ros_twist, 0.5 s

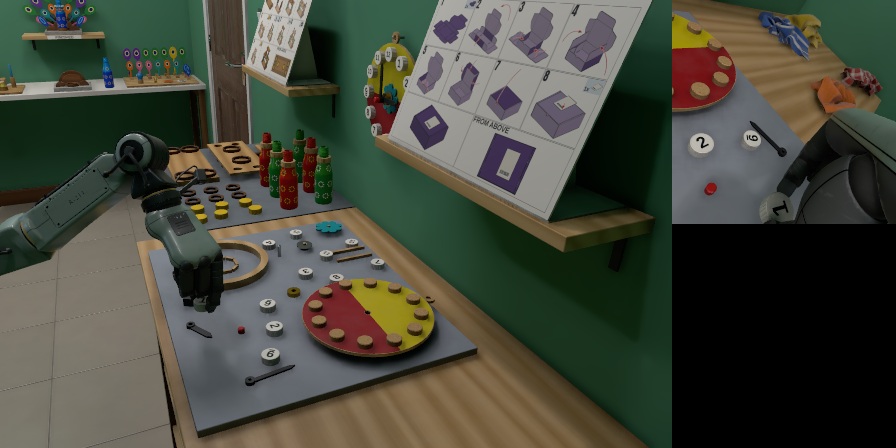R 263 -343 108, 1 1 -100, -29 -96 -1, 13, tips 20 35 148, 20 80 150, 8 54 76, -13 51 68. Base. Camera -303 -932 610, 79 45 -42, 51 -86 2

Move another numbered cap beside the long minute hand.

twist: {linear: {x: -0.144, y: -0.158, z: -0.055}, angular: {x: 0.00, y: 0.00, z: -0.72}}
gripper: {position: 0.000}
thumb: {thumb_x: 0.000, thumb_y: 0.000, thumb_z: 0.000}
index: {index_x: 0.000, index_y: 0.000, index_z: 0.000}
middle: {middle_x: 0.000, middle_y: 0.000, middle_z: 0.000}
ring: {ring_x: 0.000, ring_y: 0.000, ring_z: 0.000}
cmd_vel: {linear: {x: 0.000, y: 0.000}, angular: {z: 0.000}}
